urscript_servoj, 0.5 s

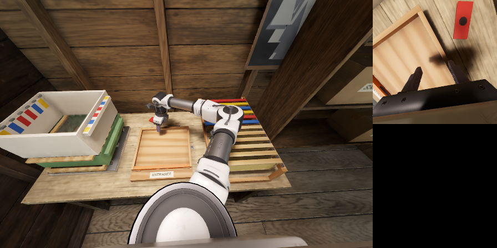R joints 35 86 -100 93 -92 72 -16, 779 134 108, 4 14 -99, 96 -29 0, 65. Torso joints 682. Base. Camera 248 -4 731, 65 -4 -76, -5 -100 0
servoj([0.6181, 1.5055, -1.7470, 1.6193, -1.6027, 1.2548, -0.2720])
rq_move(103)
set_torso([0.682])
set_base([0.000, 0.000, 0.0000])

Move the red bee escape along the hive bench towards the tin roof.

servoj([0.3749, 1.4369, -1.6745, 1.1662, -1.5799, 1.1548, -0.2582])
